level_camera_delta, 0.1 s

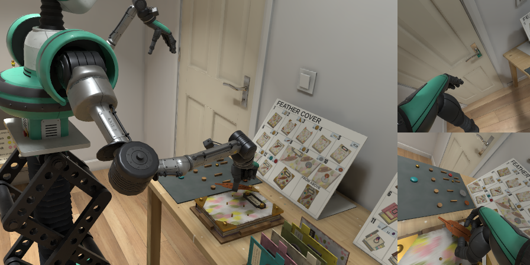R 163 586 995, 0 100 -1, 30 1 95, 15, tips 18 25 107, 17 66 108, 7 45 63, -10 42 56, -22 42 51. L -141 268 1569, 0 100 0, -81 0 -58, 96, tips 15 12 123, 21 -106 124, 4 -106 125, -13 -107 122, -28 -104 102. Base. Camera 651, 2 38 93, 100 -7 0

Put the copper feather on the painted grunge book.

R500503456500486501485t501514493i503486493m500500500r500499500l501499500 L500500500 B500500500
